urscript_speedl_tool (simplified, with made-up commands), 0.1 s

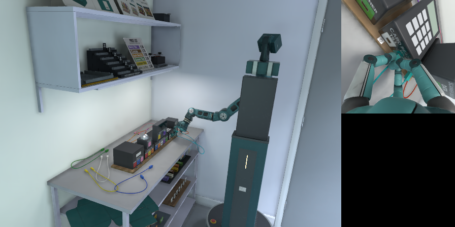R 58 779 1933, -60 74 31, 4 -36 93, 13, tips 0 -14 151, -13 -8 133, -14 8 151. Base. Camera 1671, 1 30 95, 100 -4 0

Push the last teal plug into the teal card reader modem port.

speedl(in_tool([0.000, 0.000, 0.000, 0.00, 0.00, 0.00]), a=5)
rq_move(229)
set_thumb([0.000, 0.000, 0.000])
set_index([0.000, 0.000, 0.000])
set_middle([0.000, 0.000, 0.000])
set_base([0.000, 0.000, 0.00])
